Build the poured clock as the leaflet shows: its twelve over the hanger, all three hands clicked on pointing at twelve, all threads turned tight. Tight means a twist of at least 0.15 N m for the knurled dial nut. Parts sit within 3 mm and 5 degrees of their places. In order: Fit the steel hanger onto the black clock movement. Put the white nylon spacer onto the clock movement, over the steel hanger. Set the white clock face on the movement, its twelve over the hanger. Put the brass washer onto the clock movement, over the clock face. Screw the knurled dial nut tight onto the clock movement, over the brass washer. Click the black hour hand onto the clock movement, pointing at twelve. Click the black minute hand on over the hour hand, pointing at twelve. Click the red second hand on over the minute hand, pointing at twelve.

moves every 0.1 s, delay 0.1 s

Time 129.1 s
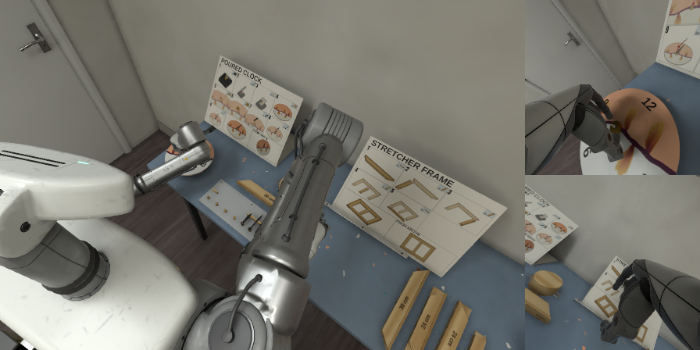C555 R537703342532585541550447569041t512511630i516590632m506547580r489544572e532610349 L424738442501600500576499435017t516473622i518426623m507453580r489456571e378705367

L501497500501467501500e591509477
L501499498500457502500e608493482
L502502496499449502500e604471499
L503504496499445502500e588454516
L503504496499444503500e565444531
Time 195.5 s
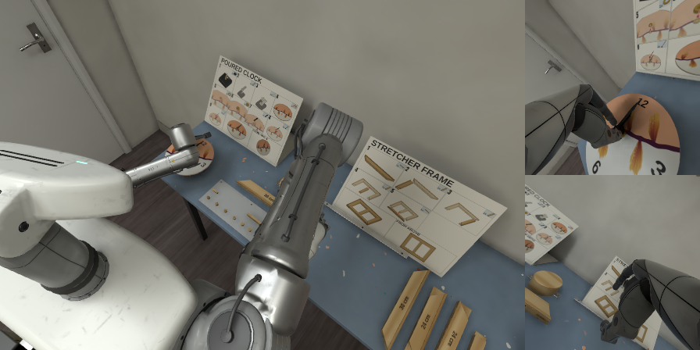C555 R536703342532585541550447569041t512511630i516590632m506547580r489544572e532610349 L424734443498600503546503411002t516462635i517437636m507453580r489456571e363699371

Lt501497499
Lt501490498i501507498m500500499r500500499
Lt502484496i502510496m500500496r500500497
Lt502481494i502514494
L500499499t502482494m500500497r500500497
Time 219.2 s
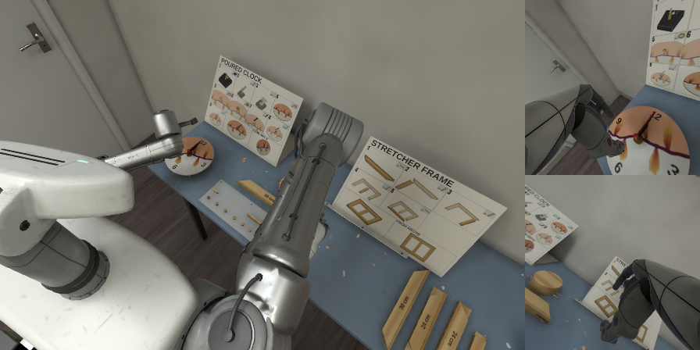C555 R537703342532585541550448569041t512511630i516590632m506547580r489544572e532610349 L418714440509599507547502412034t513484635i516414636m507452580r489457571e351689376

L461479483508504483500
L462479483508504483500i500497500
L463480483508504484500e449486448
L464480484508505484500
L466482485508504485500
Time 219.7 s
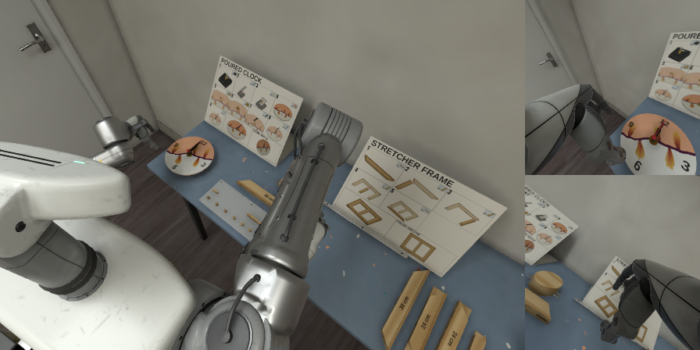C555 R536703342532585541550447569041t512511630i516590632m506547580r489544572e532610349 L399703433538591518540501408047t512492634i516406635m507452580r489457571e323684353

L473486488506503488500
L482491492504502492500
L492495496
hold
hold
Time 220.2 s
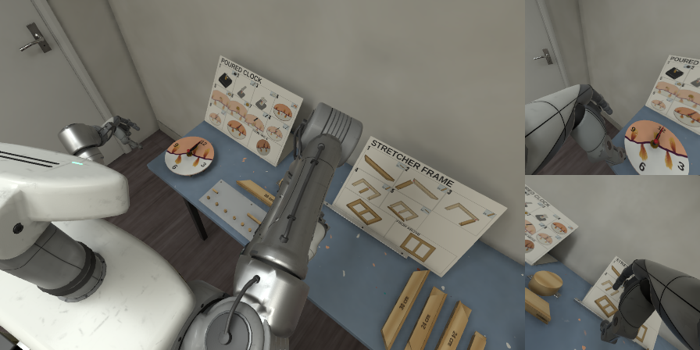C555 R536703342532585541550447569041t512511630i516590632m506547580r489544572e532610349 L390697429553582522536502407047t512492634i516406635m507452580r489457571e310680333

hold
hold
hold
hold
hold
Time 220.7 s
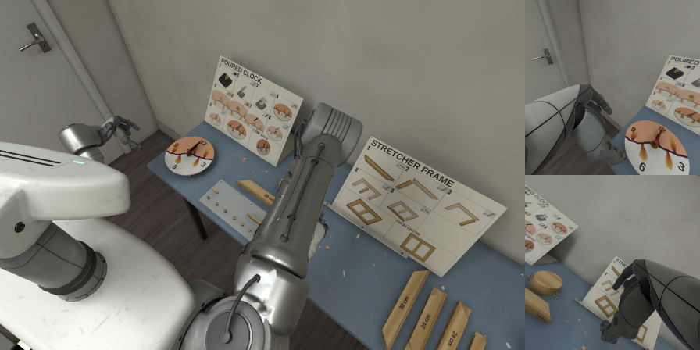C555 R536703342533585541550447569041t512511630i516590632m506547580r489544572e532610349 L390698429552582522536502407047t512492634i516406635m507452580r489457571e311680333

hold
hold
hold
hold
hold
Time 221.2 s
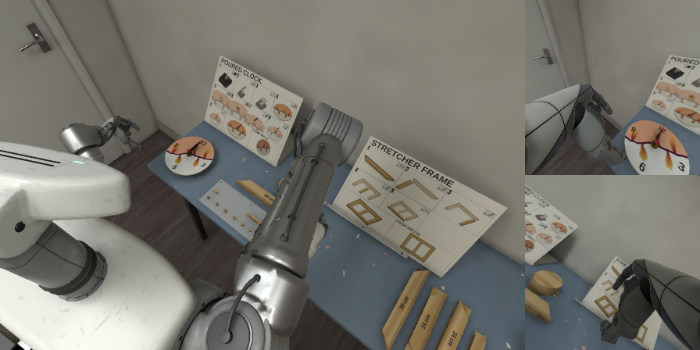C555 R536703342533585541550447569041t512511630i516590632m506547580r489544572e532610349 L390698429552582522536502407047t512492634i516406635m507452580r489457571e311680333

hold
hold
hold
hold
hold
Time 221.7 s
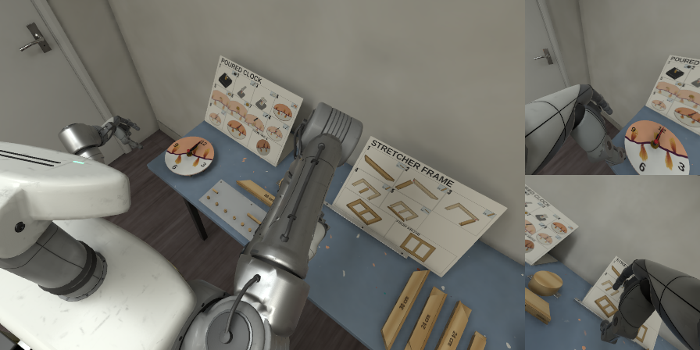C555 R536703342533585541550447569041t512511630i516590632m506547580r489544572e532610349 L390698429552582522536502407047t512492634i516406635m507452580r489457571e311680333

done
